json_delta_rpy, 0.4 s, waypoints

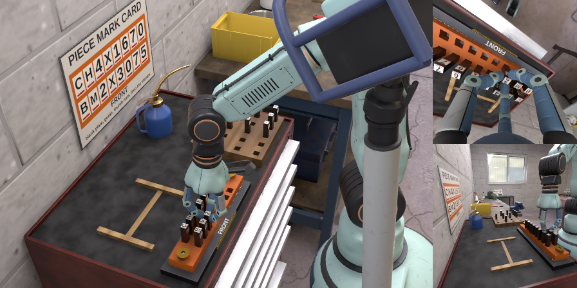R 292 138 95, 1 4 -100, -4 100 4, 11, tips 0 -11 146, 13 8 146, -12 7 146. Base. Camera -55 838 933, 32 -70 -64, -92 -40 -2

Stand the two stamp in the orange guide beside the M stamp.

{"arm": {"position": {"x": 0.3, "y": -3.2, "z": 11.8}, "rotation": {"roll": -0.1, "pitch": 0.3, "yaw": -0.8}, "grip": 0.13, "thumb": {"thumb_x": 0.0, "thumb_y": -4.0, "thumb_z": 0.1}, "index": {"index_x": 3.2, "index_y": 2.0, "index_z": 0.1}, "middle": {"middle_x": -3.5, "middle_y": 2.3, "middle_z": 0.2}}, "base": {"forward": -0.3, "left": -0.3, "turn_left": 0.0}}
